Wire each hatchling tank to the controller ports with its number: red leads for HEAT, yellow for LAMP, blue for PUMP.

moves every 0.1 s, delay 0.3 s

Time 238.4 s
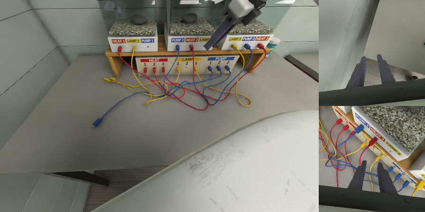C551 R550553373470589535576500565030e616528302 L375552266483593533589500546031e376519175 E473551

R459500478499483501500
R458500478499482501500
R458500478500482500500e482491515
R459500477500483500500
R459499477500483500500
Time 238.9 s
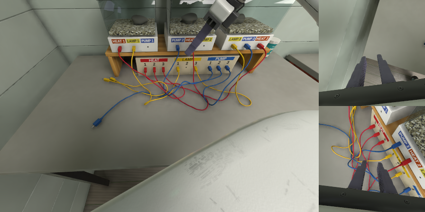C551 R527553361461589523550500586030e610526309 L375552266483593533589500546031e376519175 E473551

R459500478500482500500
R458500478500482501500
R458501478500483501500
R459503478500483501500e469494515
R459506478500483500500e468496514
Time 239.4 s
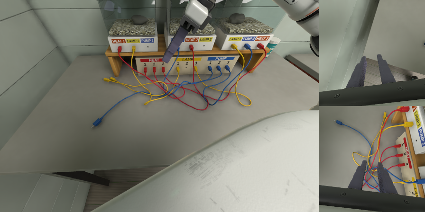C551 R503553348456589509518499598030e598522318 L375552266483593533589500546031e376519175 E473551

R460510479500483500500e466498513
R461514479500482500500
R463518480500483501500
R464521480500483501500
R465525482500483500500
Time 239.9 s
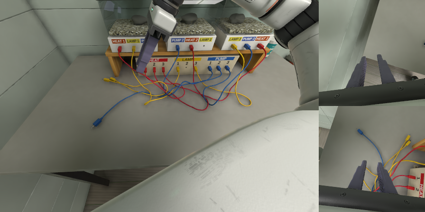C551 R483555337455589495488500599030e580520327 L375552266482593533589500546031e376519175 E473551

R467528483500483500500
R468530483500483501500e466512503
R469530483500483501500
R469530483500483500500
R469530483501483500500
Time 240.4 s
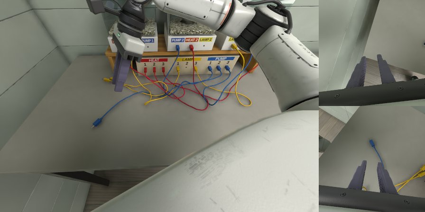C551 R462567326460589480455500590030e560526331 L375552266482593533589500546031e376519175 E473551

R470529484501483501500
R472526486500483501500
R479520489500483500500
R486514493501484500500
R493507497501491501500
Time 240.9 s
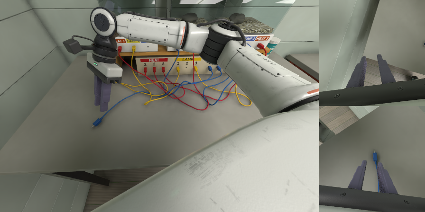C551 R443585315470589466426500567030e538534330 L375552266482593533589500546031e376519175 E473551

hold
R501500500500500500500
R500500500
hold
hold
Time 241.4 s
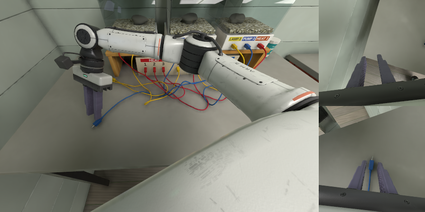C551 R436592312478589460413500549030e525538325 L375552266483593533589500546031e376519175 E473551

R500504500e502499500
R500510500e502502500
R500516499e502506500
R499518499
R499515499
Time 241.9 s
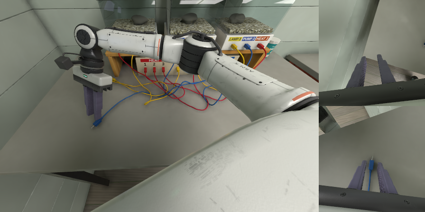C551 R436593312478589460413500549030e525538325 L375553266483593533589500546031e376520175 E473551

R500512499
hold
R500502500
hold
R500500500500501500470
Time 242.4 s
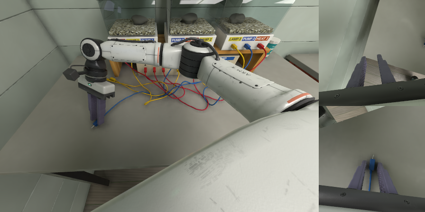C551 R436601311478589460413500549030e525541325 L375552266483593533589500546031e376519175 E473551

hold
hold
hold
hold
hold
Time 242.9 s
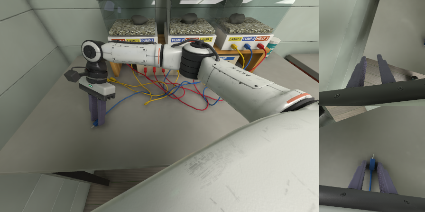C551 R436601311477589461413500550030e525542325 L375552266483593533589500546031e376519175 E473551

hold
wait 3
R503493503500508500500
R507486506500515500500
R510480508500518501500
R511477509500518500500
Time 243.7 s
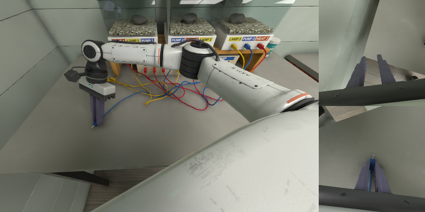C551 R436601311477589461414500551013e525542325 L375552266483593533589500546031e376519175 E473551

R512475510500518500500e526483507 Le500500500
R512475510499518500500
R512476510499518500500
R512476510500518500500
R512475510500519500500
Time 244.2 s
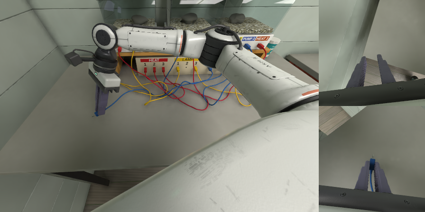C551 R442589316464589472437499578013e539536330 L375552266483593533589500546031e376519175 E473551

R512475510499519499500
R512475510499518499500
R512475510500518500500e516480498
R513476511500518500500
R513477513500518500500
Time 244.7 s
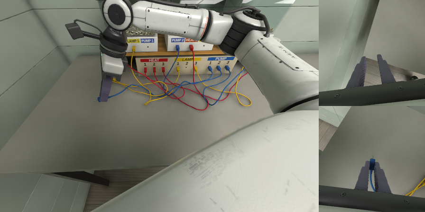C551 R449575322457589486469500595013e551527331 L375552266483593533589500546031e376519175 E473551

R513479514500518500500
R514480516500518500500
R515482517500518499500
R515484519500518499500
R516487521500518500500
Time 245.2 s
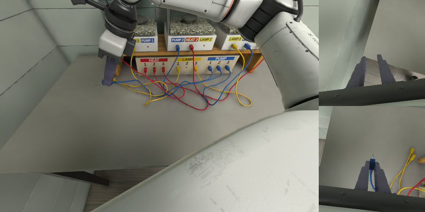C551 R456562329454589502503500600013e560518330 L375552266483593533589500546031e376519175 E473551

R516489522500519500500e511490496
R516492523500519500500e509490496
R515494524500518500500e507493497
R515496525500518500500
R515497525500518500500
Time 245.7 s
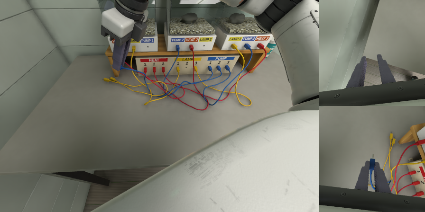C551 R465554340458589518539500592013e566512328 L375552266483593533589500546031e376519175 E473551

R516499525500518500500
R515500525500519500500
R515500526501519500500
R515500526501518500500
R515501525500518499500e497496499
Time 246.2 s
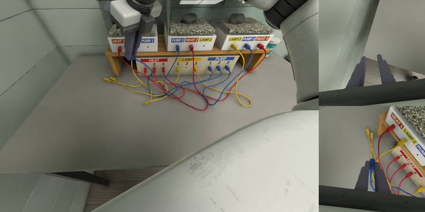C551 R473553354466589531568500573013e569510327 L375552266483593533589500546031e376519175 E473551

R514502525500518500500e495495499
R514503525500518500500
R514505525500519500500
R512509525500519500500
R510512523501518500500
